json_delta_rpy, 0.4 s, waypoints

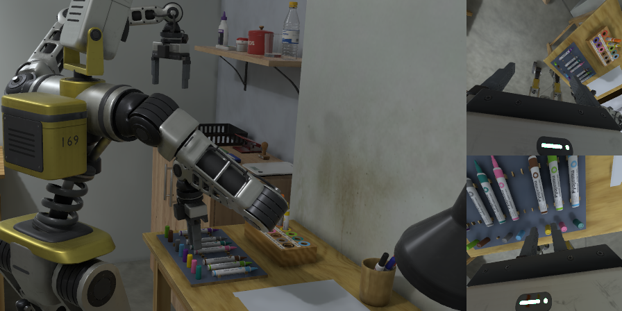R 266 -173 824, 12 -7 -99, -53 -85 0, 26. L 487 129 1200, 0 0 -100, 0 -100 0, 110. Base. Camera -841 -1046 1400, 80 55 -23, 58 -81 6

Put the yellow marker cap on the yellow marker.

{"right": {"position": {"x": -15.3, "y": 3.8, "z": -9.1}, "rotation": {"roll": 1.3, "pitch": 2.7, "yaw": -0.1}}, "left": {"position": {"x": 0.2, "y": 0.1, "z": 0.0}}, "base": {"forward": -0.3, "left": 0.1, "turn_left": 0.0}}
